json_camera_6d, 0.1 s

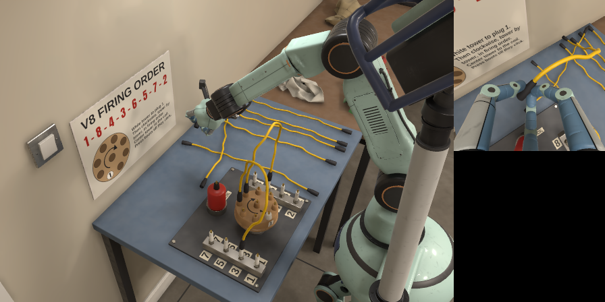R -86 -94 1335, -36 15 92, 92 24 32, 8, tips 0 -16 146, 4 9 141, -7 8 141. Base. Camera 1904, 1 -73 -69
{"arm": {"position": [-0.086, -0.094, 1.335], "rotation": [0.177, -0.959, 0.220, 0.916, 0.243, 0.318], "gripper": 0.008, "thumb": [0.000, -0.016, 0.146], "index": [0.004, 0.009, 0.141], "middle": [-0.007, 0.008, 0.141]}, "base": [0.000, 0.000, 0.000]}

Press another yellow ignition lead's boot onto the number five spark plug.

{"arm": {"position": [-0.110, -0.053, 1.311], "rotation": [0.215, -0.955, 0.206, 0.932, 0.264, 0.249], "gripper": 0.005, "thumb": [0.000, 0.008, 0.132], "index": [-0.011, -0.008, 0.126], "middle": [0.009, -0.005, 0.129]}, "base": [0.000, 0.000, 0.000]}
